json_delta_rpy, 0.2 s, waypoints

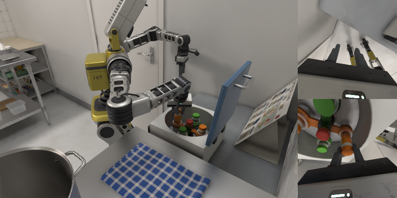R 306 -312 169, 10 39 -91, -97 25 0, 32. L 450 40 216, 0 0 -100, -59 -81 0, 46. Base. Camera 21 -1068 714, 16 85 -51, 98 -20 -3

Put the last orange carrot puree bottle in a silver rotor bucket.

{"right": {"position": {"x": 0.0, "y": 0.0, "z": -25.0}, "rotation": {"roll": -0.1, "pitch": 0.4, "yaw": 0.0}, "grip": 0.00}, "left": {"position": {"x": 0.1, "y": 0.0, "z": -0.1}, "rotation": {"roll": 0.2, "pitch": -0.1, "yaw": 0.4}}}
